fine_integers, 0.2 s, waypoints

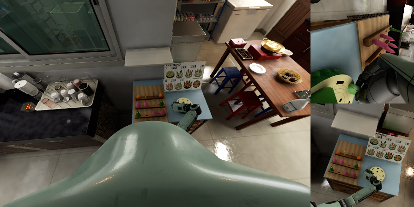R 581 -263 73, 77 -18 -61, -1 96 -29, 7, tips 19 43 149, 30 70 150, 8 69 150, -14 52 68. Camera 96 -6 952, 50 -4 -86, -8 -100 0
58061,-26271,7322,-1668,22451,-3320,683,1898,4342,14909,3016,6962,14994,782,6908,15040,-1420,5183,6753

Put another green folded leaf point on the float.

58079,-26279,7248,-1669,22454,-3313,687,1931,4353,14874,2996,7015,15005,772,6933,15023,-1372,5158,6809
